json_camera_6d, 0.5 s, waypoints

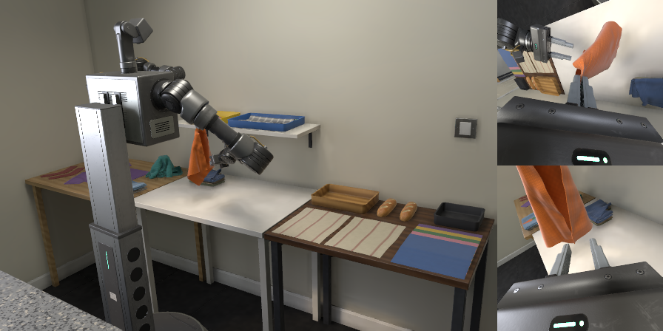R -160 -17 2201, -39 17 90, 89 -18 42, 36. L -250 -193 2244, 40 92 -1, -40 18 90, 3. Base. Camera 1645, -6 -96 -29
{"right": {"position": [-0.160, -0.017, 2.201], "rotation": [-0.234, -0.969, 0.083, 0.889, -0.179, 0.420], "gripper": 0.036}, "left": {"position": [-0.250, -0.193, 2.244], "rotation": [-0.826, 0.351, -0.441, -0.402, 0.181, 0.898], "gripper": 0.003}, "base": [0.000, 0.000, 0.000]}

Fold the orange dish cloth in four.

{"right": {"position": [-0.163, -0.018, 2.206], "rotation": [-0.216, -0.972, 0.092, 0.912, -0.167, 0.374], "gripper": 0.036}, "left": {"position": [-0.251, -0.193, 2.244], "rotation": [-0.721, 0.385, -0.576, -0.538, 0.213, 0.816], "gripper": 0.004}, "base": [0.000, 0.000, 0.000]}
